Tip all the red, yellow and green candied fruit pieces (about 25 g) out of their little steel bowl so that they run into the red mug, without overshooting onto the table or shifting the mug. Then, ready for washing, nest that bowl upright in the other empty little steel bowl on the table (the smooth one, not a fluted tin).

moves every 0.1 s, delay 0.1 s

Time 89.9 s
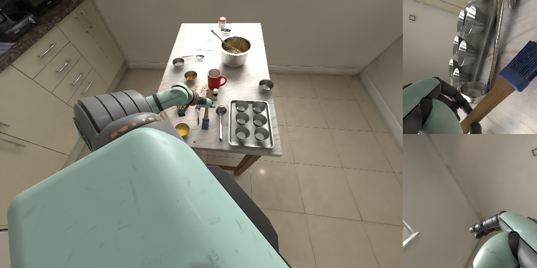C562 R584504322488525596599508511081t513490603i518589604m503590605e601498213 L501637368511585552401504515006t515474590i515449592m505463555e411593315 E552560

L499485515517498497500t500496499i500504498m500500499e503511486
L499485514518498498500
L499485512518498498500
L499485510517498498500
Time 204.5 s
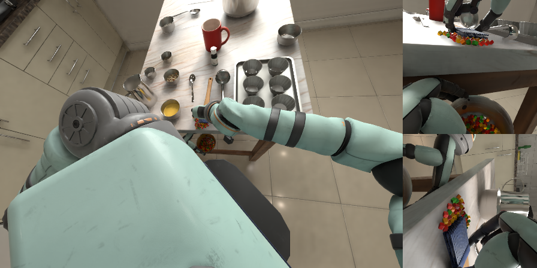C566 R483607320509579561401500516019t512517604i513561605m505538552e566560259 L478633297579560487485498401076t512507604i517418605m503420606e393566242 E552560

Rt501517496i502483495 L492498500501503500500
Rt502517496 L491498500500503500500e498496502
L492499500e498497503
Rt502515497i502485497 L495499500500502500500
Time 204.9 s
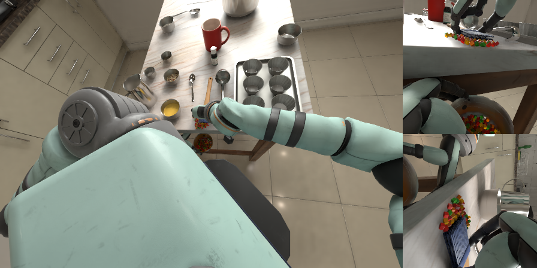C566 R483607320509579561401500516019t512518604i512560605m505538552e566560259 L475632297579560484481499402076t512507604i517418605m503420606e393565241 E552560

Rt502517496i503483496
Rt502514497i502486497 L499499499
Rt502513497i502487497
Rt501514497i502485497
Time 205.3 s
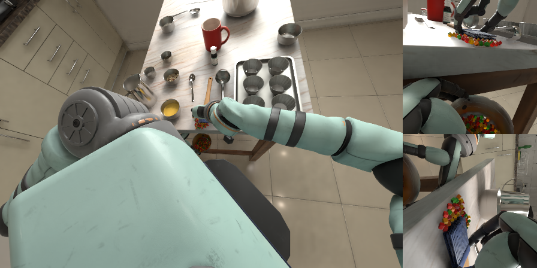C566 R483607320509579561401500516019t512518604i513561605m505538552e566560259 L474633297578560483479499402076t512507604i517418605m503420606e392564241 E552560

Rt501517496i502483496
R500499500 L500498499
R500498503501500499500
R501498508502500499500t501515497i502485496 Lt502481503
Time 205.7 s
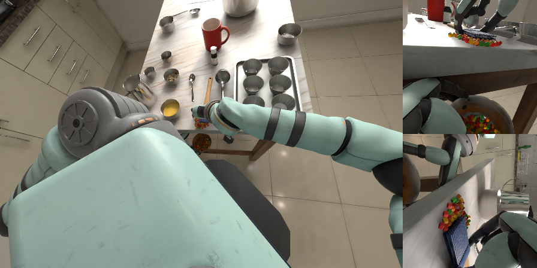C566 R483607321510579561401500516019t512518604i512561605m505538552e566560259 L474632297578560483479499402076t512507604i517418605m503420606e392564241 E552560

R502497513504500500500t501510498i501490498
R500495515507500499500t501508499i501492499
R495495515509499499500m500500501
R490495512508497499500t501510498i502490498
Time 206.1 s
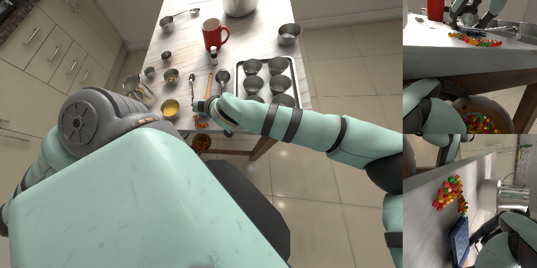C567 R483606328510573568401500515020t512517605i512561606m505538552e563562260 L474632297578560483479499402076t513508604i517418605m503420606e392564241 E552560

R485496506506497499500t501512498i502488497e488500504
R484497501504498500500t500508499i501492498
R487498498502498500500
R492499498
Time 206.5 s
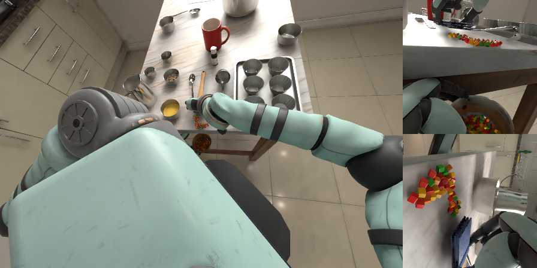C567 R477605330508568573401500511020t512517605i513561605m505538553e559562261 L474633297578560483479499402076t513508604i517418605m503420606e392564241 E552560

R495499497500499500500
R497498495500498500500
R498498494
R499499493500498500500
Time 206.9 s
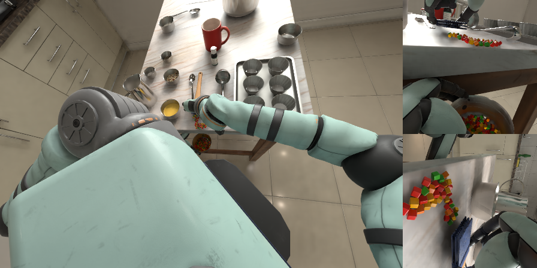C567 R475605329507568573400500509020t512517605i513561605m505538553e558562261 L474633297578560483479499402076t513508604i517418605m503420606e392564241 E552560

R499499493500497500500
R498498493
R498498493500498500500 Lt500481503
R499499493499497500500
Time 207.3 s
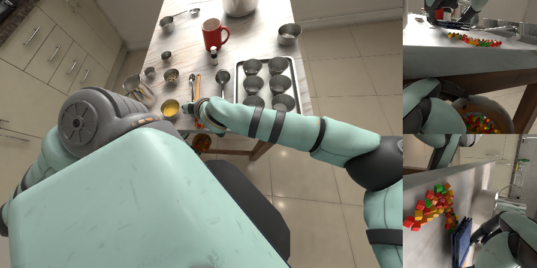C567 R474605326504568573400500506020t512517605i513561605m505538553e559562261 L474633297578560483479499402076t513508604i517418605m503420606e392564241 E552560

R500499493
R500498493499499500500
R499498493499500500500
R500499493499500500500
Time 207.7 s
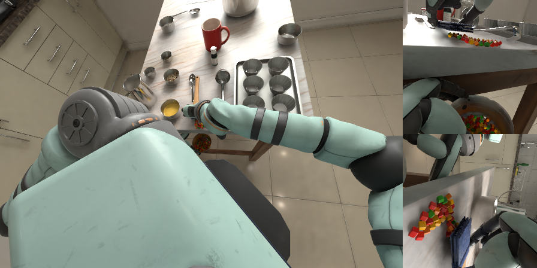C567 R474605324503570572400500504020t512517605i513561605m505538553e560562261 L474633297578560483479499402076t513508604i517418605m503420606e392564241 E552560

R500499492e502498500
R500499493499500500500
R500499495
R500498496
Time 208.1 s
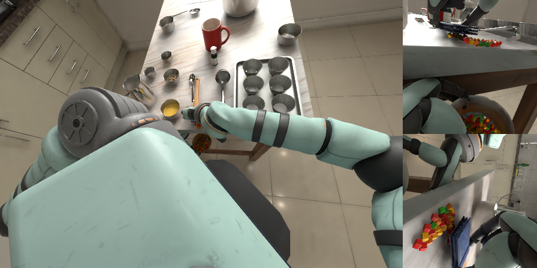C567 R474606321503571571400500503020t512517605i513561605m505538553e561561260 L474633297578560483479499402076t513508604i517418605m503420606e392564241 E552560

R500498497
hold
hold
hold
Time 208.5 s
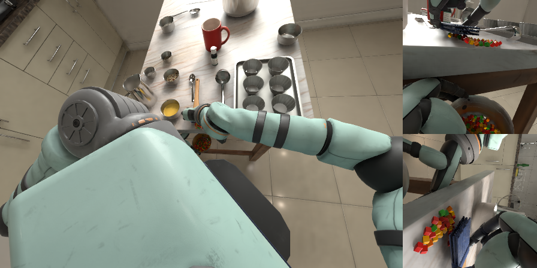C567 R474606321503571571400500503020t512517605i513561605m505538553e562562260 L474633297578560483479499402076t513508604i517418605m503420606e392564241 E552560

hold
hold
hold
hold
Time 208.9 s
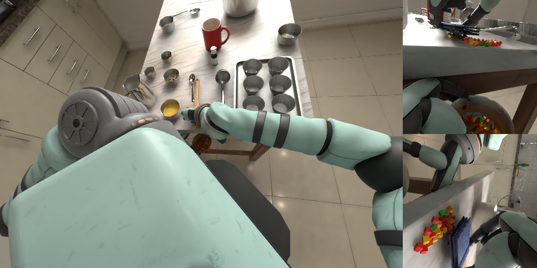C567 R474606321503571571400500503020t512517605i513561605m505538553e562562260 L474633297578560483479499402076t513508604i517418605m503420606e392564241 E552560

hold
hold
Re499515495
Re498528491
Rt501510498i501491498e496529490
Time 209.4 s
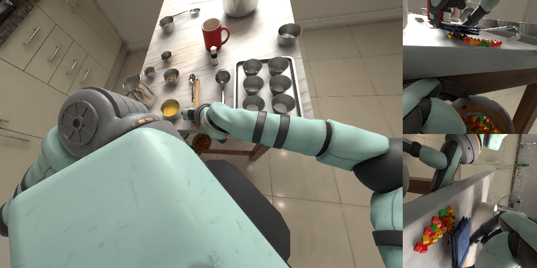C567 R474606321503571571400500503020t512517605i513561605m505538553e562564259 L474633297578560483479499402076t513508604i517418605m503420606e392564241 E552560

R500498500499501500500t501513498i501488498
R501498503498503500500t501511498i501490498
R501497506495505501500t501508499i501492499e496489506
R502496508491506501500e495480510
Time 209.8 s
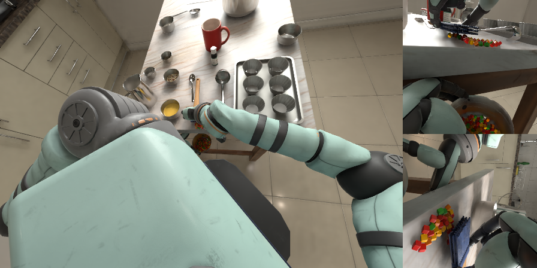C566 R474606322504572569400500505020t512517605i513561605m505538553e560571257 L474633297578560483479499402076t513508604i517418605m503420606e392564242 E552560

R504497511493508500500
R505497514497511500500t500508498
R506498514499512501500t500510498i501491498
R506500512500511500500t500511498i501489498e491508499
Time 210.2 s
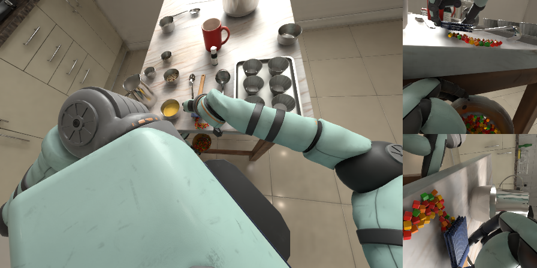C567 R476605327511579561402500518020t512517605i513561605m505538553e557566260 L474633297578560483479499402076t513508604i517418605m503420606e392564241 E552560

R504502508501508500500t501512498i501488497e492509498
R502503502t501511498i501489498m500500499e496507498
R500503498t501508499i500492499
R498500497
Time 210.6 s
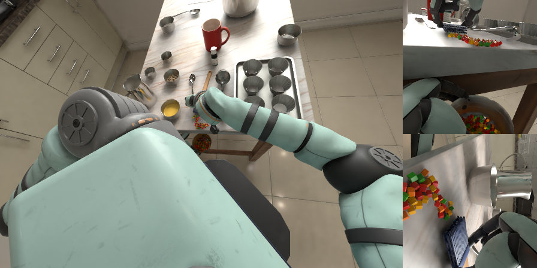C566 R479607331518579559404500529020t512517605i513561605m505538553e555570260 L474633297578560483479499402076t513508604i517418605m503420606e392564242 E552560

R497499496i501492498m500500501
R496499495500499499500e498505499
R496499494500498500500t501509498e499503499 Lt499481503i501515501
R497499494500498500500e501498501
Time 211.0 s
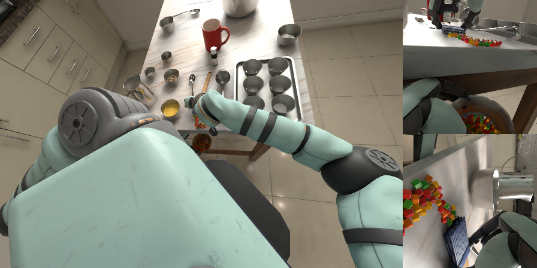C566 R477607330518579559404500529020t512516605i513560605m505538553e554571259 L474633297578560483479499402076t513508604i517418605m503420606e392564242 E552560

R497499494500497500500e502494502
R497498494500495500500t501509499e504492502
R497498495500492500500i501491499e504489503
R496499495500491500500i501492499e505485504 Lt502481503i499514501
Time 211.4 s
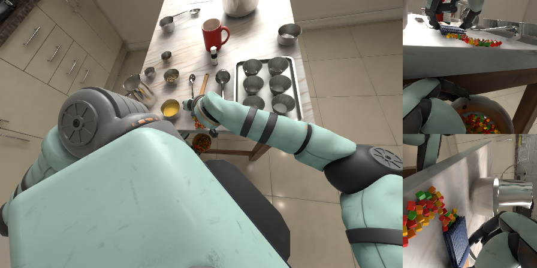C566 R476607327514579560403500522020t512517604i513561605m505538553e556568260 L474633297578560483479499402076t511508604i519418605m504420606e392564242 E552560

R497499495500491500500e504484505
R497499495499491500500e503487504
R497499495499493500500t501510498i501491498e502490503
R498499494500495500500t501509498i501492498e502491502 Lt503481503
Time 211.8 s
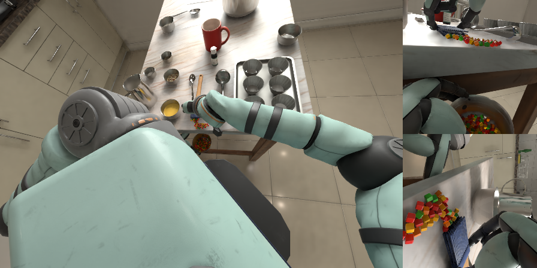C566 R474607326505579561400500509020t512517605i512561605m505538553e557561262 L474633297578560483479499402076t512507604i518418605m503420606e392564241 E552560

R498499493500497500500i501491498m500500499e502492501
R499498493500498500500i501492499e502493501
R500498493500498500500e503495501
R500499493t501508499
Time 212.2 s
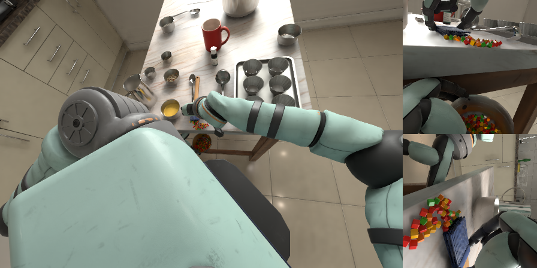C566 R473607324503579562400500505020t512517604i512561605m505538553e558559262 L474633297578560483479499402076t513507604i518417605m503420606e392564241 E552560

R500499494m500500501
R500498495
hold
R500499498
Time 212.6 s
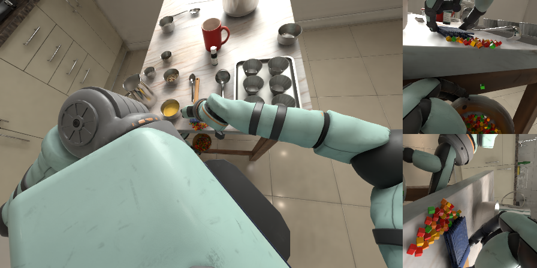C567 R473607321502579562400500504020t512517604i512561605m505538553e559559262 L474632297578560483479499402076t513507604i518417605m503420606e392564241 E552560

hold
hold
hold
hold
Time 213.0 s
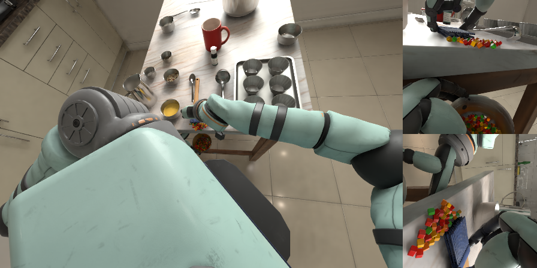C567 R473607321502579562400500504020t512517604i512561605m505538554e559559262 L474633297578560483479499402076t513507604i518417605m503420606e392564241 E552560

hold
L497499499500501500500
L495500500500503500500
L494500500500503500500t500481503
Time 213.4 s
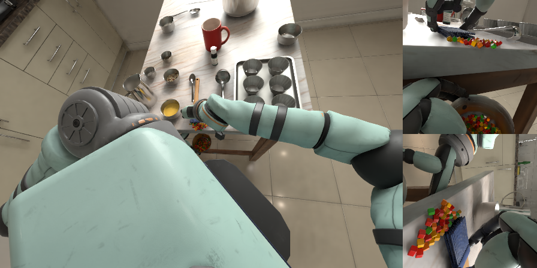C567 R473607321502579561400500504020t512517604i512561605m505538554e559559262 L473633297578560482479498402076t513507604i518417605m503420606e392564241 E552560

L494499500500503500500
Rt500509499i502491498
Rt500508499
Rt500509499
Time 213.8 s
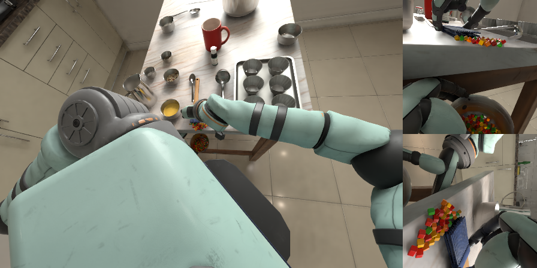C567 R473607321502579561400500504020t512517605i512561605m505538554e559559262 L471633298577560479475498403076t513507604i518417605m503420606e391563243 E552560

Rt500511498i501489498m500500499
Rt501513497i502488497
Rt501514497i502486497
Rt501509498i502491498
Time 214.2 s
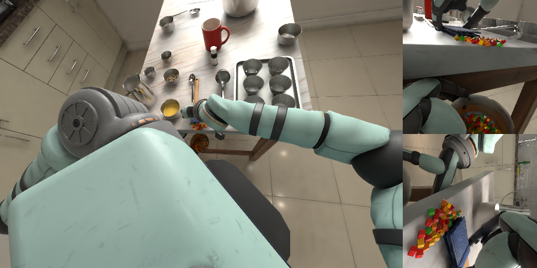C567 R473607321502579561400500504020t512517605i512561605m505538553e559559262 L471633298577560479475498403076t513507604i518417605m503420606e391563243 E552560

Rt501510498i502489497 L500499498
Rt501512498i502488497
Rt501514498i502486497
Rt501516497i502485497
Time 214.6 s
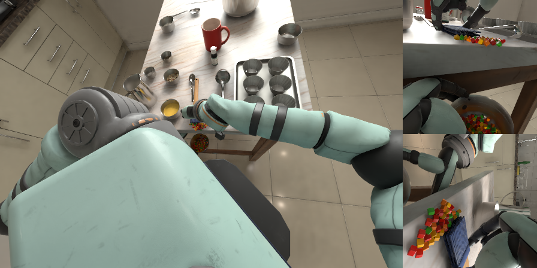C567 R473607321502579562400500504020t512517604i513560605m505538553e559559262 L471633297577560479475498403076t513507604i518417605m503420606e392563242 E552560

Rt501517496i502483496
hold
hold
Lt501482503i498515501
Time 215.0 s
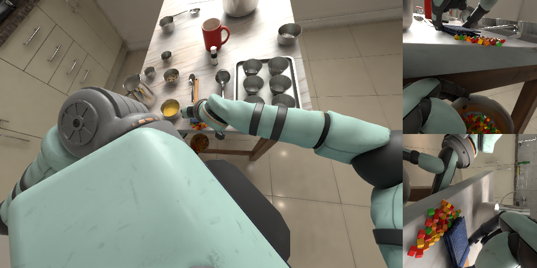C567 R473607321502579562400500504019t512517605i513560605m505538553e559559262 L471633297577560479475498403076t513507604i518417605m503420606e392563242 E552560

hold
hold
R501499501500501500500
R502498503500504500500
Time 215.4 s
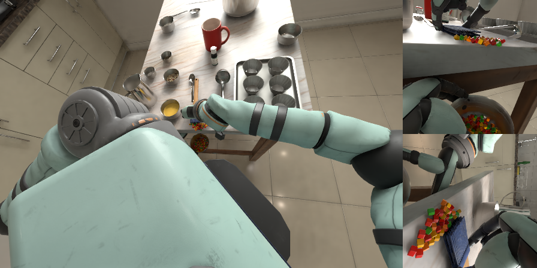C566 R473607321502579561400500504019t512517605i513560605m505538553e559559262 L471633297577560479475498403076t513507604i517418604m503421606e392563242 E552560

R501499502500506499500
R499499501500508499500t502512498i501488497
R498499500500507500500t502510498i501489498
R497499499501505500500t502512498i501488497
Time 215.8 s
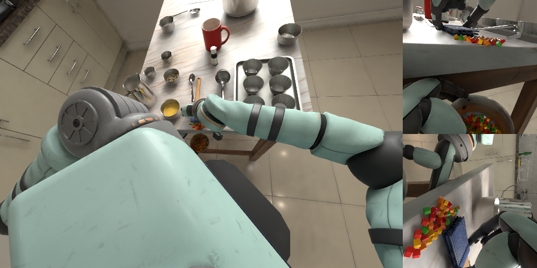C566 R474607322508579561401500513019t511517605i513560605m505538553e558560262 L471633297577560479475498403076t513508604i517418604m503421606e392563242 E552560

R498499498501503500500t501511498i501490498
R499499497t501509498i501491498
R499499495500499500500t501508499i501492499
R499499494
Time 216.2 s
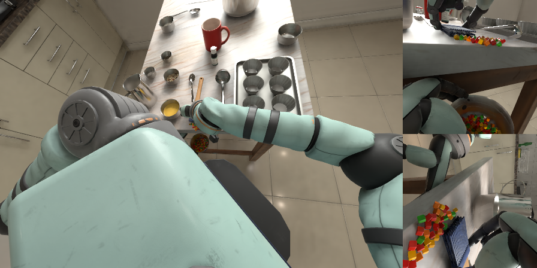C567 R473607322510579561401500517020t512516605i513560605m505538553e557562262 L471633297577560479475498403076t513507604i517418604m503421606e392563242 E552560

R499499494t501510498 Lt499482503i500515502
R499499494t502511498i502490498
R499499494500499500500t501510498i501491498
R499499494t501511498i501489497
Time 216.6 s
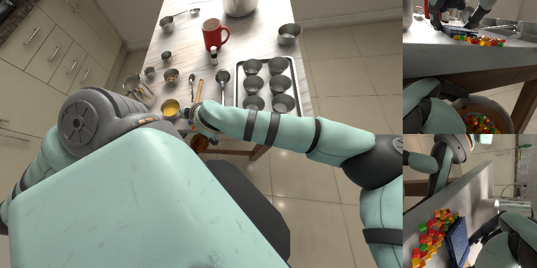C567 R473607320510579561401500517020t512517605i512561605m505538553e558562261 L471633297577560479475498403076t512508604i517418605m503421606e392563242 E552560

R499499494t501512498i501488497
R499498494t501508499i501492499
R499498494
R500499494 Lt502481503m501506500
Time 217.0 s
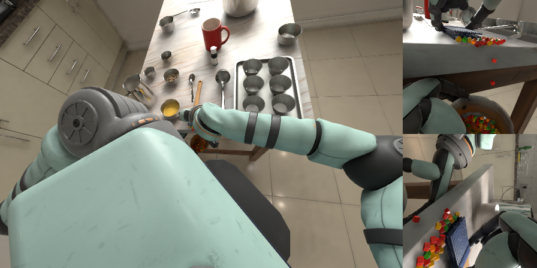C567 R472607318509579561401500516020t512517605i512561605m505538553e558563261 L471633297577560479475498403076t511508604i518418605m503421606e392563242 E552560

R500499494m500500501
R499499494
R499499494
R499499494
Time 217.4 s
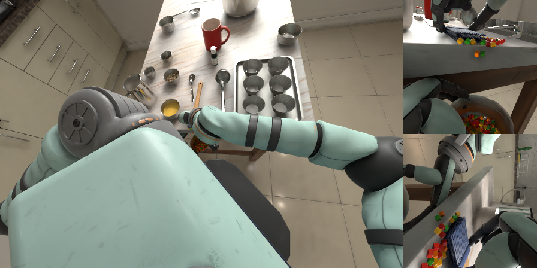C567 R472607316509579561401500516020t512517605i512561605m505538553e559563261 L471633297577560479475498403076t512507604i518417605m504420606e392563242 E552560

R500499495
R500499496t502509499i502491498
Rt501508499
Rt502510498i502490498m500500499
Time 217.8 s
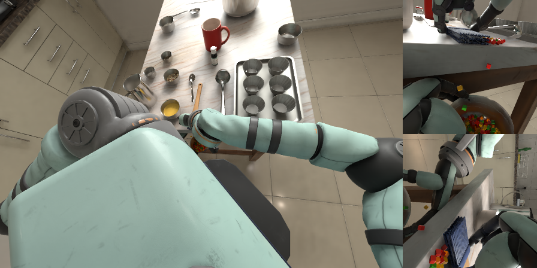C567 R472607314509579561401500516020t511517605i512561605m505538554e559563261 L471633297577560479475498403076t512507604i518417605m504420606e392563242 E552560

Rt502512498i502489498
Rt502514497i502487497
Rt502515497i502485496
Rt502517496i502484495
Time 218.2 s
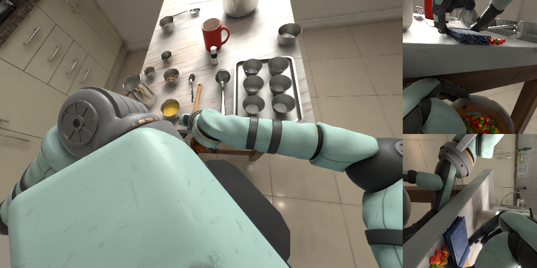C567 R472607314509579561401500516020t512517605i513560605m505538553e559564260 L471633297577560479475498403076t512507604i518417605m504420606e392563242 E552560

Ri502483495
hold
hold
Lt502482503m500507500
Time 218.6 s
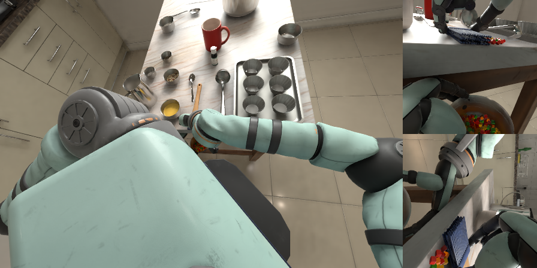C567 R472607314509579561401500516019t512517605i513560605m505538553e559563261 L471633297577560479475498403076t512507604i518417605m504420606e392563242 E552560

hold
hold
L502498499
L504498499501498500500
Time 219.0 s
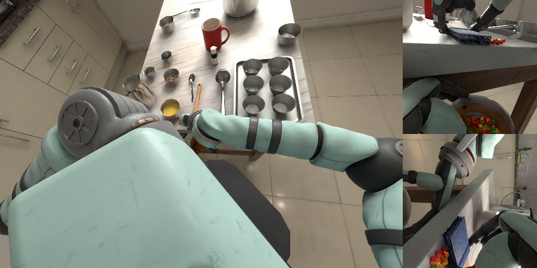C567 R472607314509579561401500516019t512517605i513560605m505538553e559563261 L471633297577560479475498403076t513507604i518418605m503421606e392563242 E552560

Rt502512498i502488498 L507498498500497500500
Rt502514497i502487497 L510498497500496500500
Rt501509499i501492499 L511498498500495500500
Rt501511498i501490498 L510498498500495500500
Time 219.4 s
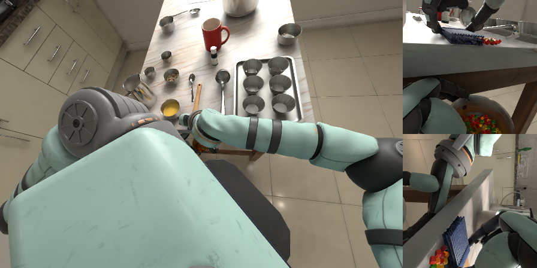C566 R472607314509579561401500516020t512517605i513560605m505538553e559563261 L475633297578560483480498402076t513507604i518418605m503421606e392565242 E552560

Rt501513497i501488497 L507498498
Rt502514497i502486497 L505497499500498499500
Rt502512498i502488498
Rt502511498i502490498 L501498499
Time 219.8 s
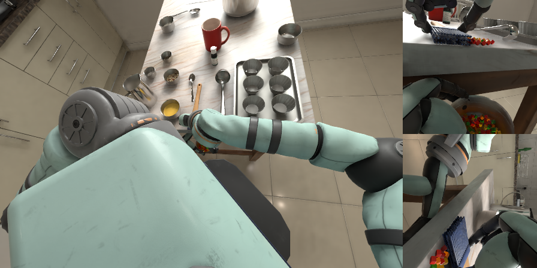C566 R472607314509579561401500516020t512517605i513560605m505538553e559563261 L478633297579559486484498401076t513507604i518418605m503421606e393566242 E552560

Rt501513497i501488497
Rt501514497i501486497
R500499499t502517496i502484496
R500498502t502515497i502486497
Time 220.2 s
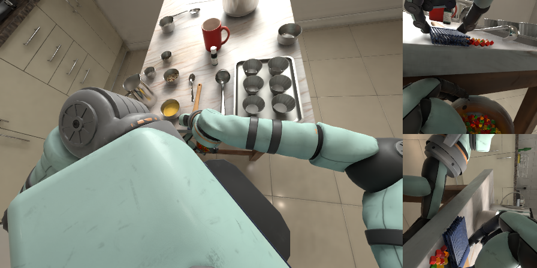C566 R472607314509579561401500516020t512517604i512560605m505538553e559564261 L478633297580559486484498401076t513507604i518418605m503421606e393566242 E552560

R501498506t502510498i502491498
R501498511t501508499i501492499
R502498515
R506499516
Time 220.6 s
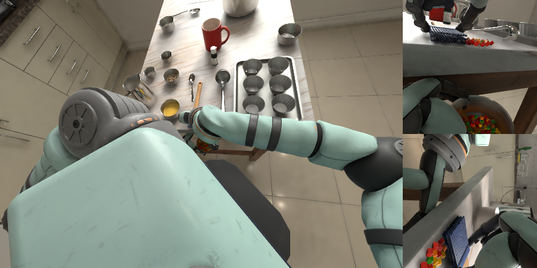C566 R473607318509579561401500516020t512517605i513561605m505538553e558563261 L478633297579559486484498401076t513507604i518418605m503421606e393566242 E552560

R510499514i501492498m500500501
R514499507500499500500t501509499i501491498 L500499499
R516499501500497500500t501511498i501489497 Lt500481503
R514499497t501509498i501491498
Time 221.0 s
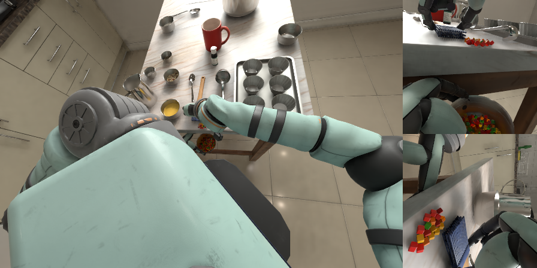C567 R477607323508579561401500514020t512517605i513561605m505538553e562562260 L478633297580559486484498401076t513507604i518418605m503421606e393566242 E552560

R509499496t501511498i501490498m500500499e508496498
R504499496500499500500t501509499i501492499
R500499496t501508499
R499499495
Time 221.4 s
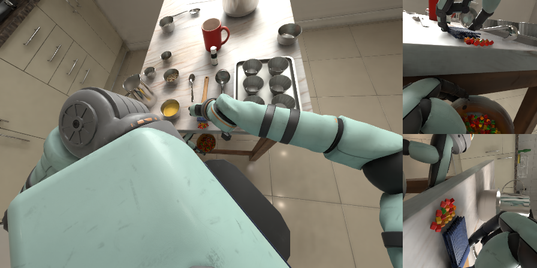C566 R481607322507579561401500512020t512517605i513561605m505538553e564561260 L478633297580559486484498401076t512507604i518418605m503421606e393566242 E552560

R500499494t501509498i501491498m500500501
R500499494500499499500t501511498i501489498
R499499494t502513498i502487497
R499499493t501508499i501492499m500500499
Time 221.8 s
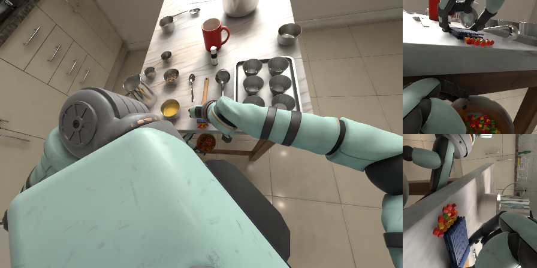C566 R481607320507579561401500511020t512517604i512561605m505538553e565561259 L478633297580559486484498401076t512507604i518418605m503421606e393566242 E552560

R499499493
R499499493t501510498i502490498
R499499494t501512498i502488497
R499499494t501513498i502487497
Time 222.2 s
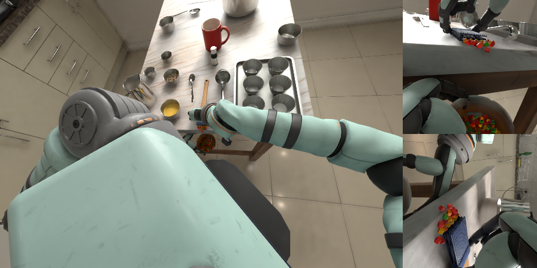C566 R480607318507579561401500511020t512517605i512561605m505538552e566562259 L478633297580559486484498401076t512507604i518418605m503421606e393566241 E552560

R499499493500499500500t501515497i502485496
R500499493t501517496i502484496
R500499494t501512498i502489498
R499499494t501508499i501493499
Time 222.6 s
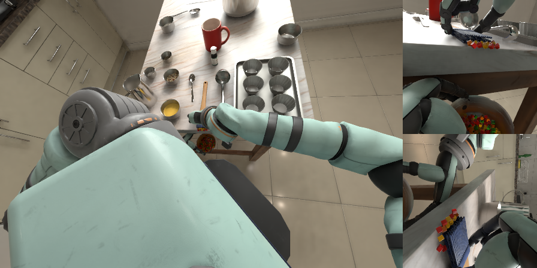C566 R480607315506579561401500510020t512517605i512560605m505538552e566562258 L478633297580559486484498401076t512507604i518418605m503421606e393566242 E552560

R499498494m500500501
R500499495t501510498i501490498
R500499496t501509498i502492498
hold
